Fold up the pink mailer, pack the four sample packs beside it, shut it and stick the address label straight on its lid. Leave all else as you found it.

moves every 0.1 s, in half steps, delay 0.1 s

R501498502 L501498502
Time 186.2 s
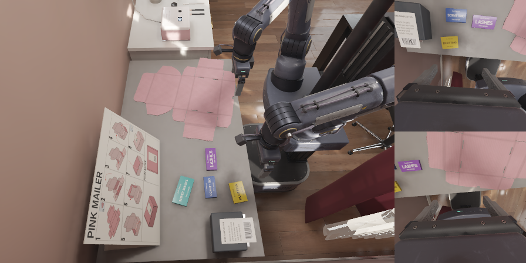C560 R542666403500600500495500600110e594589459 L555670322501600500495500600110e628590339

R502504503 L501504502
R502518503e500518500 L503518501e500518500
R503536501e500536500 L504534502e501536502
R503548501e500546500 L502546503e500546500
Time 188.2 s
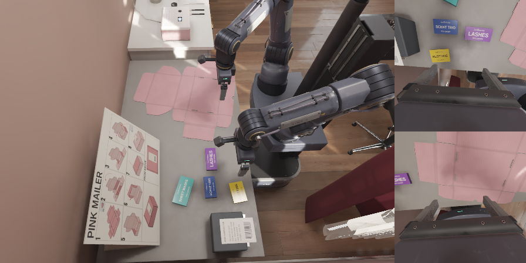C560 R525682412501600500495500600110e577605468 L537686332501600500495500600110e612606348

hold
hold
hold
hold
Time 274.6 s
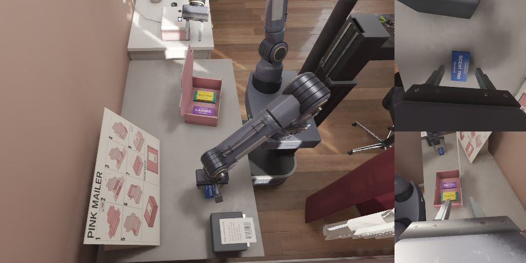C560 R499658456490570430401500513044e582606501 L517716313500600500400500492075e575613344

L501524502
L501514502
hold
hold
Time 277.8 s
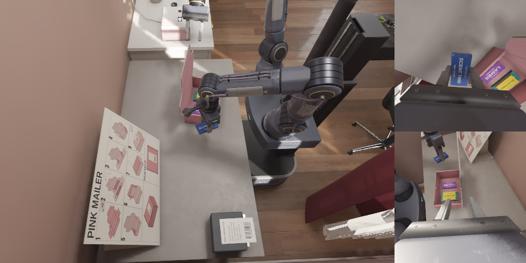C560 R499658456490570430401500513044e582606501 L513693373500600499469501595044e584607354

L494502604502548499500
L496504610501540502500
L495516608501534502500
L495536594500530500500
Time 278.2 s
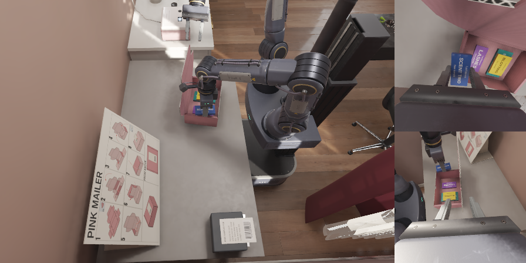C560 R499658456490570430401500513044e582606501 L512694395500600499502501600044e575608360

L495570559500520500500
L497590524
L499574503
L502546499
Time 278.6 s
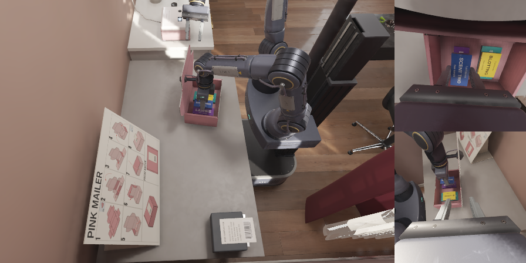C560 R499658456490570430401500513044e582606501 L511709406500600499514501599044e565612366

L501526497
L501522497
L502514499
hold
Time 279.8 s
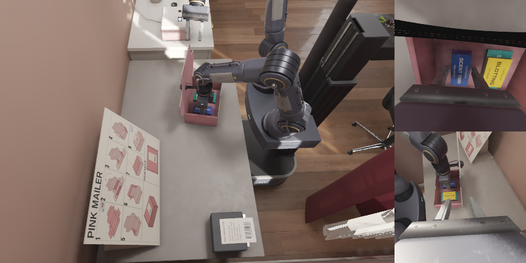C560 R499658456490570430401500513044e582606501 L511716405500600499514501599057e562613366

L506454498
L510412498501500502509
L512392489501504502500
L513394476504514502500
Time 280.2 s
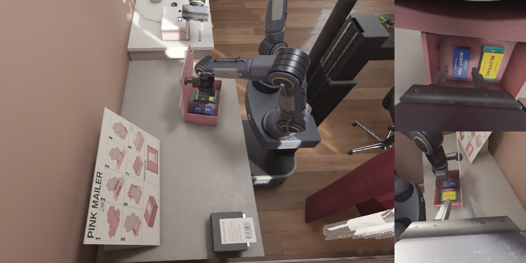C560 R499658456490570430401500513044e582606501 L512701404499600500514500599057e571609363

L506414449508538504500
L502432426510558508500
L499442411512570511500
L499444408514574510500
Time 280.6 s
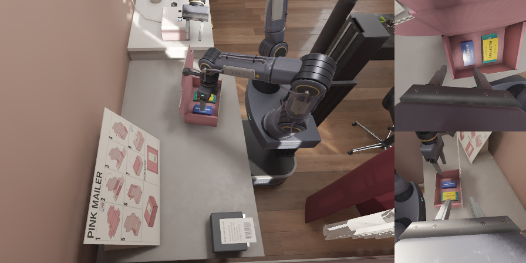C560 R499658456490570430401500513044e582606501 L513685391496600508549495587066e584607353

L498444406514576510500
R501502497 L492446411512574511500
R500520478 L465452432515570511500
R498540458 L437458459515564511500
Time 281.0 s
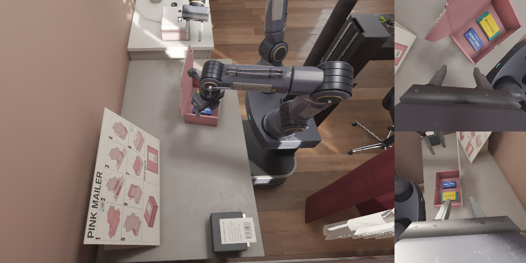C560 R499659454490570430401500513044e582606501 L509674373496597522586493550066e589608348

R493552449e478498479 L413466483516556509500
R493554449 L400470496516552509500
R495550447 L395474503516550509500
R496548452 L396476509517548510500
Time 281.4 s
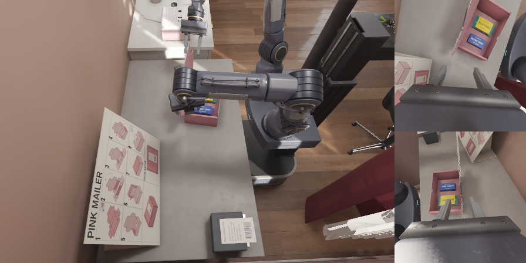C560 R497670443491570430401500513044e577606497 L489667371501594534599495512066e567615347

R498530470 L408494522514542510500
L424518541512536506500
L457546564506522505500
R503498501500500500460 L487564570
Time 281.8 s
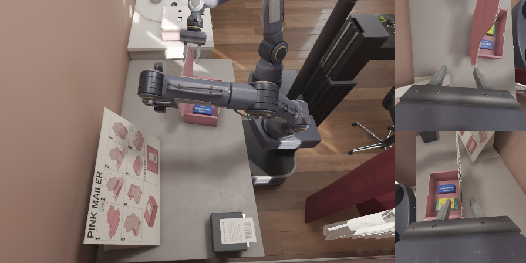C560 R496675439490570430401500513044e575606495 L474671378506591542599499487066e548627351

R504498499500500500460 L504544548
R503498501500500500460
hold
hold
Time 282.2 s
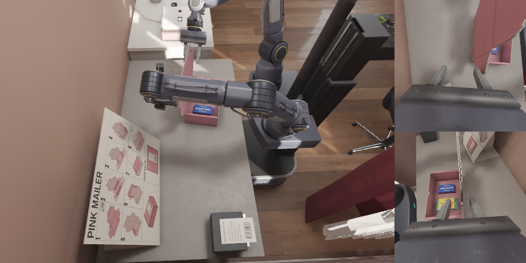C560 R496674439490570430401500513035e575606495 L474676384505591542599500487066e549626352

R503498501500500500465
hold
hold
hold
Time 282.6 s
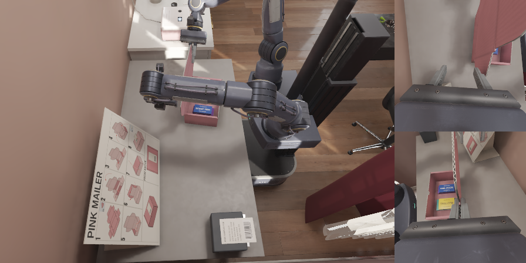C560 R497674440491570430401500513003e575606495 L474676384505591541599500487066e549626352

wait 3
L523500494504500499500
L542500488509500499500
L555498491515500497500
L554498504520500498500
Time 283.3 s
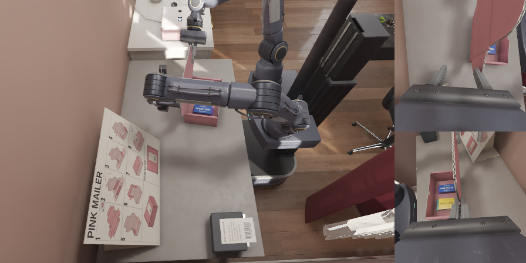C560 R497674439491570430401500513003e575606495 L479677383506589545599500487065e555623347

R498500501 L550498519525500497500
L546496531527502496500
L536498545525502495500
L526498555525500495500
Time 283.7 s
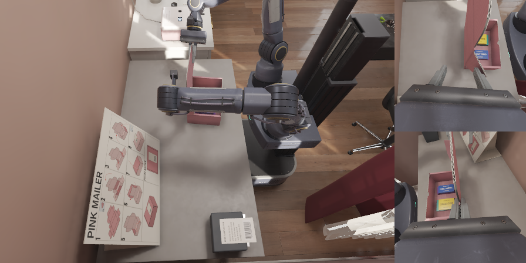C560 R497674440492570429401500511003e574607495 L489677386508580560599501487065e562621343

L516496557524500496500
L505496553522500497500
L500498534
L499500513
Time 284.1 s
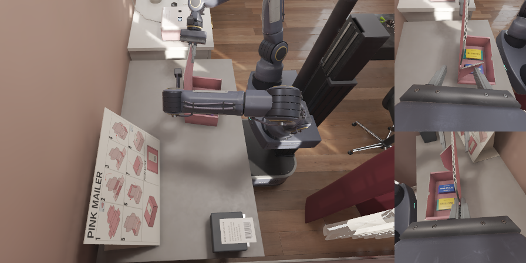C560 R496674440490570430401500514003e575606495 L491676397510569572599500487066e561622342

hold
L501500502501500502460
L501498502501500502460
L503500501500500500460
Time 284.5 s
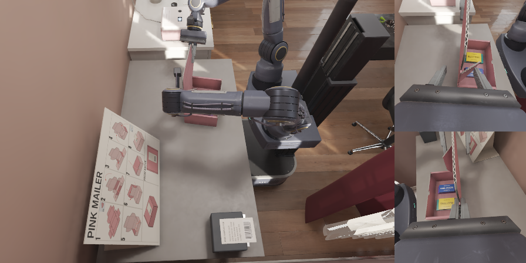C560 R496674440490570430401500513003e575606495 L491676398510568572599500486066e561622342

hold
hold
L500498500500498500460
L500498500500498500461
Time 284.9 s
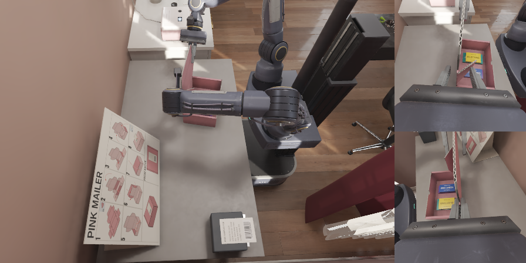C560 R496674440490570430401500514003e575606495 L491677398510569572599500486032e561622342

hold
hold
hold
hold
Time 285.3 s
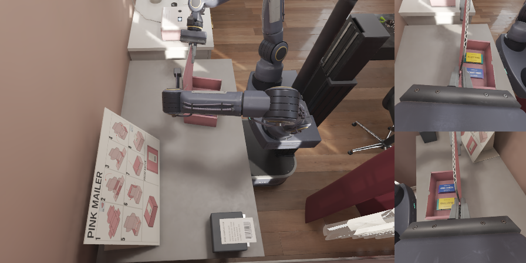C560 R496674439491570430401500513003e575606495 L491676398510568572599500486006e561622342

hold
R503498501500500500528
hold
hold
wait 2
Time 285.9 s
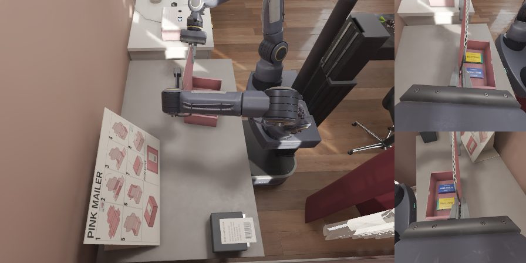C560 R496674439491570430401500513012e575606495 L491676398510568572599500486005e561622342

hold
R501500502
hold
R503484515507500500536
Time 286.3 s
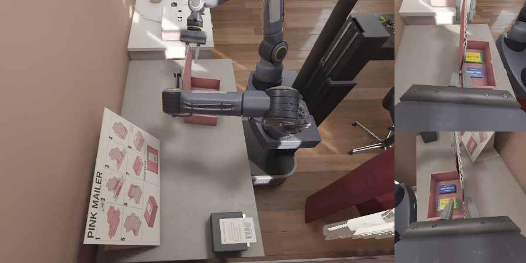C560 R496674440491570430401500513030e575606495 L491676398510568572599500487005e561622342

R507456541519500496500
R498444560529500497500
R477454565532500497500
R452478558533500494500
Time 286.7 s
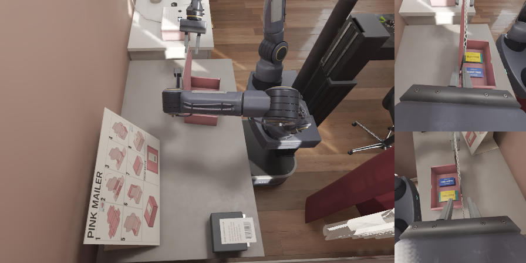C560 R495665450492582443401499513049e577606495 L491676398510569572599500487005e561622342

R433504551533500494500
R441536534525500497500
R469568512
R503566501
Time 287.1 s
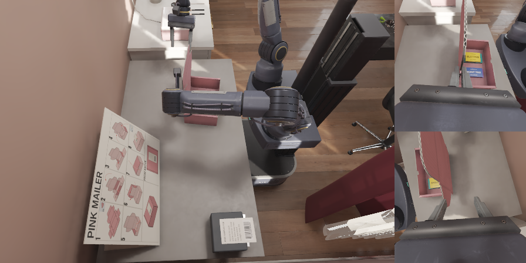C560 R484672457495591458401500513066e565609489 L491676398510568572599500487005e561622342

R534536500496500501500
R550506499490500502500
R554498490481500504500
R549498476475500503500
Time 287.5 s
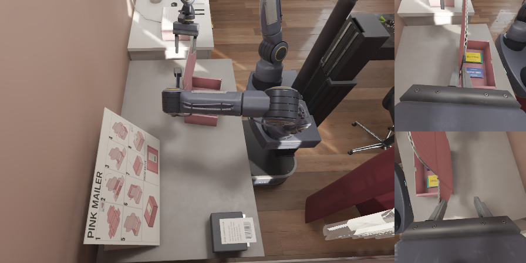C560 R492677456493587451401499513066e572607494 L491676398512568572599500484006e561622342

R543498463475500503500
R533498453475500503500
R518498449475500503500
R506496445475498503500
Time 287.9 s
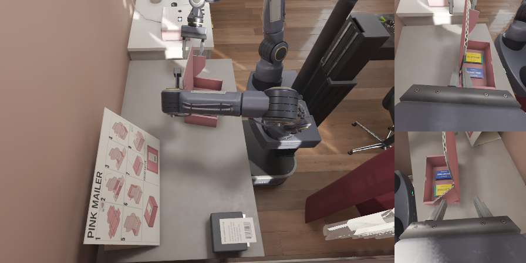C560 R498677448491577437401499514066e577606497 L491676398512568572599499485006e561622342

R494496443475498503500
R492498457481500501500
R494500477
hold
